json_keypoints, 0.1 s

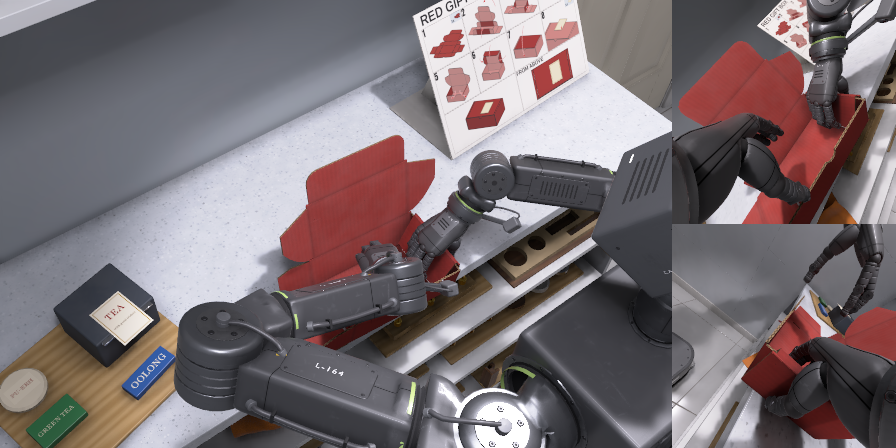R 446 -77 873, 0 5 -100, 6 100 5, 36, tips 13 17 105, 18 65 105, 4 66 105, -10 63 103, -23 63 92. L 423 57 968, 8 -5 -100, -90 44 -10, 75, tips 13 -1 105, 18 -89 104, 3 -90 105, -10 -90 102, -23 -86 87. Base. Camera -92 536 2021, 49 -36 -79, -59 -81 1
{"right": {"points": [445.7, -83.8, 993.1, 443.7, -105.2, 871.8, 447.3, -49.7, 874.8], "thumb": [12.8, 17.1, 104.8], "index": [17.5, 65.3, 104.9], "middle": [3.7, 65.6, 104.7], "ring": [-10.3, 63.0, 102.6], "little": [-22.9, 62.6, 92.0]}, "left": {"points": [412.9, 62.7, 1087.7, 380.3, 77.4, 963.6, 465.8, 35.8, 973.0], "thumb": [13.4, -1.4, 105.1], "index": [17.6, -89.0, 104.1], "middle": [3.0, -90.1, 104.9], "ring": [-10.2, -89.9, 101.9], "little": [-23.0, -85.9, 86.9]}, "base": [0.0, 0.0, 0.000]}

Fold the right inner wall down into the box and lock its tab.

{"right": {"points": [446.5, -84.0, 992.4, 444.5, -104.5, 871.1, 448.0, -50.9, 873.9], "thumb": [12.8, 18.6, 104.7], "index": [17.5, 65.2, 104.9], "middle": [3.7, 65.8, 104.7], "ring": [-10.2, 62.1, 102.5], "little": [-23.0, 62.9, 92.0]}, "left": {"points": [423.2, 61.2, 1163.6, 412.3, 66.6, 1034.7, 492.0, 18.4, 1062.7], "thumb": [13.0, 1.5, 104.9], "index": [17.2, -88.7, 104.4], "middle": [3.0, -86.5, 104.9], "ring": [-10.2, -86.3, 101.9], "little": [-23.5, -84.9, 87.3]}, "base": [-0.1, 0.0, 0.000]}
